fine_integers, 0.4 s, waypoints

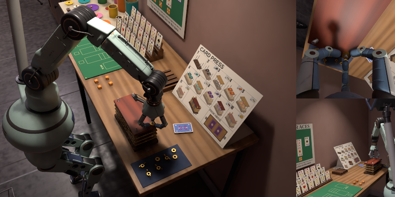R 327 -386 124, 0 6 -100, 100 -1 0, 27, tips 0 -22 132, 19 10 132, -19 10 133. Base. Camera -50 -1092 1079, 32 63 -71, 89 -45 0
32712,-38583,12430,-22032,-21802,-701,2689,0,-2164,13233,1861,1004,13231,-1884,1048,13280,0,0,0

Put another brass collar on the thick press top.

33286,-40546,14176,-24458,-19206,-633,2779,0,-2194,13239,1941,1070,13230,-1861,1076,13269,-2,2,0
